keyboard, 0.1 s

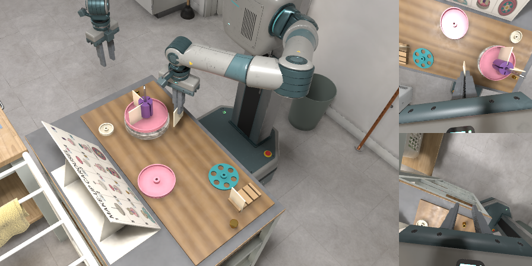R -317 1034 1167, 0 100 1, 59 0 81, 40. L -16 978 862, 0 100 -1, -89 0 46, 3. Base. Camera 1175, 5 79 61, 100 -6 0

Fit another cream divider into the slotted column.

L> a13 r5 w15 e4 x3
